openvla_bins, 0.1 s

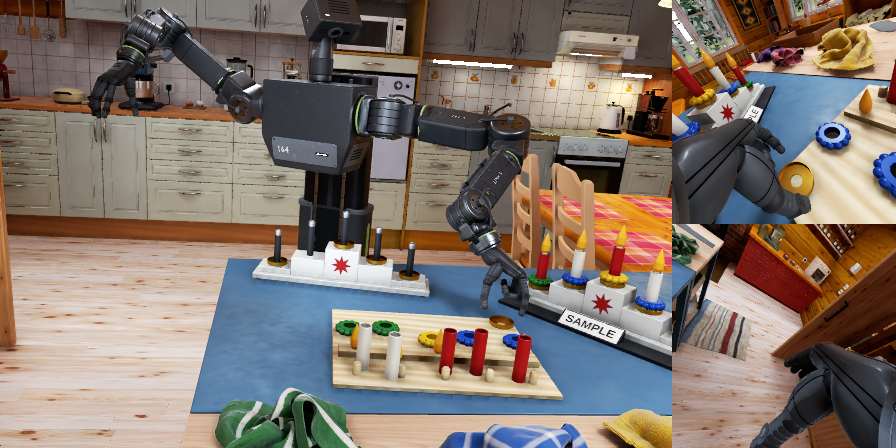R -490 -252 1335, -7 96 27, -42 22 -88, 81, tips 13 -10 103, 18 89 104, 3 90 105, -11 90 102, -24 88 86. L 324 161 1143, -18 98 -6, -95 -15 28, 38, tips 13 -4 105, 12 -74 105, 5 -36 62, -8 -34 55, -18 -33 50. Base. Camera 480, 7 -96 -26

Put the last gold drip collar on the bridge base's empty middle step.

128 128 128 128 128 128 255 128 128 128 128 128 128 128 128 128 128 128 128 128 128 128 127 134 130 128 129 126 121 128 128 128 128 128 128 128 128 128 128 128 128 128 128 128 128 128 128
